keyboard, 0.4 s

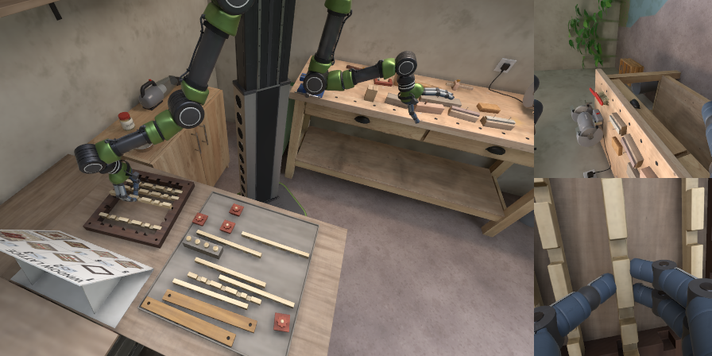R -500 814 602, 13 97 -19, -24 -16 -96, 7, tips 0 -12 144, 12 12 146, -12 12 146. L 710 564 904, 87 41 -27, -40 91 12, 126, tips 0 75 145, 12 -74 147, -12 -74 147. Base. Camera 882, 3 75 66, 100 -4 0

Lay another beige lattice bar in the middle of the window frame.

R> a2 f6 w2 x7
